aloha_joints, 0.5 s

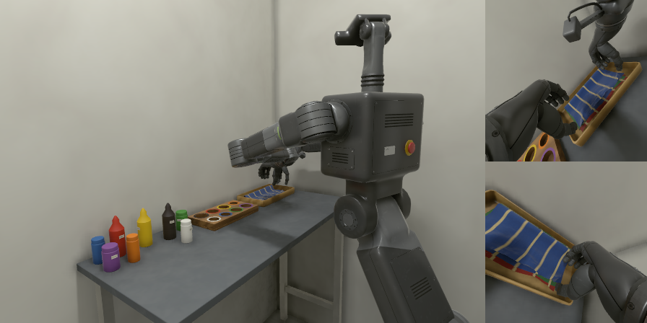R joints 68 24 -70 46 65 -48 5, 680 -214 73, -3 -1 -100, 96 27 -3, 48, tips 15 16 124, 21 78 125, 4 78 125, -13 79 122, -28 81 109. L joints 71 11 -91 88 14 -74 86, 565 -48 129, 34 -2 -94, -94 5 -34, 50, tips 15 -15 124, 21 -79 125, 4 -79 125, -13 -80 122, -28 -82 110. Torso joints 392. Base. Camera -572 827 448, 84 -53 -16, -54 -84 -3
[1.232, 0.194, -1.591, 1.531, 0.243, -1.291, 1.502, 0.52, 0.015, -0.015, 0.124, 0.021, -0.079, 0.125, 0.004, -0.079, 0.125, -0.013, -0.080, 0.122, -0.028, -0.082, 0.110, 1.191, 0.411, -1.226, 0.797, 1.131, -0.844, 0.096, 0.49, 0.015, 0.016, 0.124, 0.021, 0.078, 0.125, 0.004, 0.078, 0.125, -0.013, 0.079, 0.122, -0.028, 0.081, 0.109, 0.392, 0.000, 0.000, 0.000]

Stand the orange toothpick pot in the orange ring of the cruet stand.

[1.232, 0.194, -1.591, 1.530, 0.243, -1.290, 1.502, 0.52, 0.015, -0.014, 0.124, 0.021, -0.079, 0.125, 0.004, -0.079, 0.125, -0.013, -0.080, 0.122, -0.028, -0.082, 0.110, 1.090, 0.671, -1.198, 1.310, 0.859, -0.741, 0.456, 0.59, 0.015, 0.010, 0.124, 0.021, 0.083, 0.125, 0.004, 0.083, 0.125, -0.013, 0.084, 0.122, -0.028, 0.086, 0.109, 0.392, 0.000, 0.000, 0.000]
